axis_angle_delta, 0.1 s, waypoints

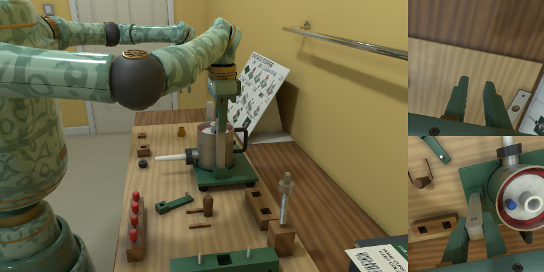R 568 -85 193, 0 0 -100, -1 100 0, 20. L 524 399 159, 1 0 -100, 100 -3 1, 22. Base. Camera 412 -822 485, 14 91 -39, 99 -15 -1

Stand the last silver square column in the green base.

right position: 0.1 0.0 -0.6; rotation: -0.32 -0.04 -0.95 0.8; gripper: 1.4
left position: 0.0 0.0 0.0; rotation: -0.33 0.50 0.80 0.7
base: 0.0 0.0 0.0
